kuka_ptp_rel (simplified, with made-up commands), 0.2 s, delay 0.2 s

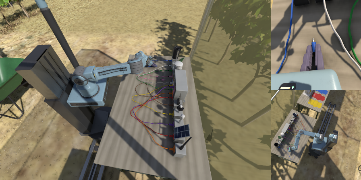R joints 3 80 66 97 71 -90 137, 647 312 14, 78 0 -63, 0 -100 0, 10. Torso joints 520. Camera 492 -643 812, -4 63 -77, 100 0 -6

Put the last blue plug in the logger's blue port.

PTP_REL {A1 0.36, A2 -1.88, A3 0.53, A4 1.12, A5 1.76, A6 -0.26, A7 -0.03}
GRIP(0.0)
